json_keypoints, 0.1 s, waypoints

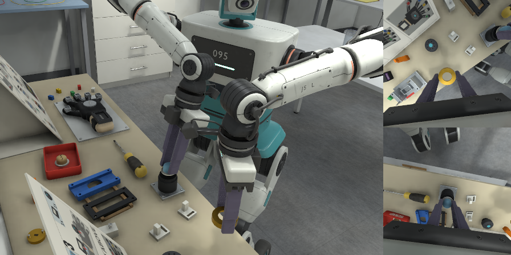R 437 37 79, 23 -9 -97, 38 93 0, 27. L 529 242 104, 0 0 -100, -80 -60 0, 53. Base. Camera 1018 432 616, -74 -43 -52, -54 84 7
{"right": {"points": [408.3, 48.0, 195.1, 427.7, 14.9, 79.0, 445.3, 58.4, 79.0]}, "left": {"points": [529.3, 241.2, 223.6, 500.1, 219.8, 103.5, 558.8, 263.7, 103.8]}, "base": [0.0, 0.0, 0.000]}

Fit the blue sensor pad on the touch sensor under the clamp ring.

{"right": {"points": [408.9, 47.4, 192.1, 429.0, 16.2, 76.0, 445.2, 56.0, 76.0]}, "left": {"points": [528.9, 240.5, 224.6, 503.7, 222.1, 104.5, 554.4, 260.0, 104.7]}, "base": [-0.2, 0.1, 0.000]}
